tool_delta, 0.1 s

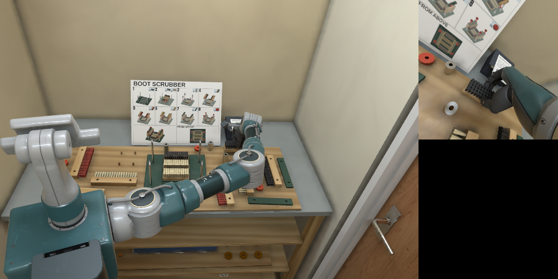R 192 921 1089, 0 100 0, -9 0 100, 27, tips 15 27 124, 23 68 125, 7 68 125, -10 40 61, -21 40 55. Base. Camera 996, 5 64 77, 100 -7 0

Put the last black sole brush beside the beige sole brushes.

R501500484500500500485t503527490i498485496m499486495r500501497l500500498 B500500500
